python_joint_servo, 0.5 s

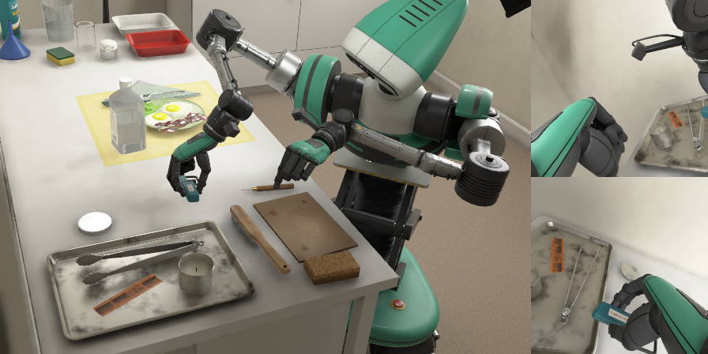R joints 0 121 28 115 78 -77 109, 583 -357 112, 17 10 -98, 49 -87 0, 20, tips 13 27 124, 25 61 125, 9 64 125, -10 43 56, -22 42 51. L joints 116 13 -84 114 16 -85 93, 568 -150 177, 61 -28 -74, -75 10 -66, 0, tips 21 -44 80, 17 -48 124, 6 -44 75, -10 -41 66, -22 -39 60. Torso joints 69. Camera 1673 190 933, -80 -27 -54, -36 93 7
right.servo_j([0.000, 2.119, 0.486, 2.007, 1.356, -1.340, 1.904])
right.gripper.move(0.020)
right.move_thumb(0.013, 0.027, 0.124)
right.move_index(0.025, 0.061, 0.125)
right.move_middle(0.009, 0.064, 0.125)
right.move_ring(-0.010, 0.043, 0.056)
right.move_little(-0.022, 0.042, 0.051)
left.servo_j([2.017, 0.219, -1.474, 1.984, 0.287, -1.492, 1.629])
left.gripper.move(0.000)
left.move_thumb(0.021, -0.044, 0.080)
left.move_index(0.017, -0.048, 0.124)
left.move_middle(0.006, -0.044, 0.075)
left.move_ring(-0.010, -0.041, 0.066)
left.move_little(-0.022, -0.039, 0.060)
torso.move(0.069)

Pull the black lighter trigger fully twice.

right.servo_j([0.241, 1.694, 0.284, 2.096, 1.158, -1.267, 1.409])
right.gripper.move(0.006)
right.move_thumb(0.021, 0.066, 0.107)
right.move_index(0.022, 0.047, 0.119)
right.move_middle(0.005, 0.040, 0.112)
right.move_ring(-0.011, 0.043, 0.055)
right.move_little(-0.021, 0.042, 0.051)
left.servo_j([2.020, 0.292, -1.461, 2.007, 0.308, -1.488, 1.611])
left.move_thumb(0.021, -0.045, 0.080)
left.move_middle(0.006, -0.043, 0.075)
